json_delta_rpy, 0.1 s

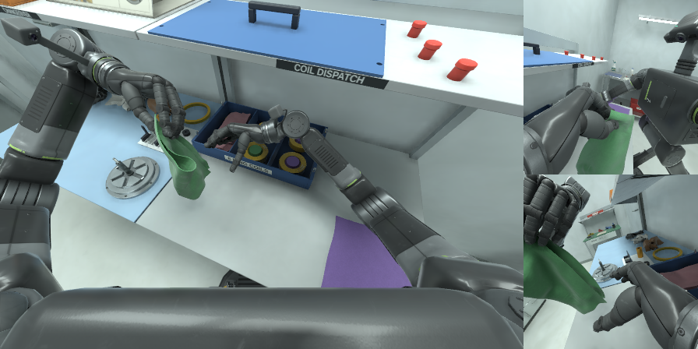R 400 117 194, -55 66 -51, 70 70 14, 93, tips 15 -8 124, 21 98 126, 4 102 125, -12 103 122, -28 101 104. L 325 178 352, -74 -37 -56, -22 92 -32, 0, tips 16 -38 125, 22 -52 126, 4 -48 126, -12 -47 121, -28 -49 109. Base. Head 0 54. Camera 83 2 575, 55 0 -83, 0 -100 0

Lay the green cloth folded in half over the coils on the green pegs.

{"right": {"position": {"x": -1.7, "y": 2.8, "z": -2.0}, "thumb": {"thumb_x": 0.0, "thumb_y": 2.8, "thumb_z": 1.0}, "middle": {"middle_x": -0.1, "middle_y": -1.2, "middle_z": 0.0}}}
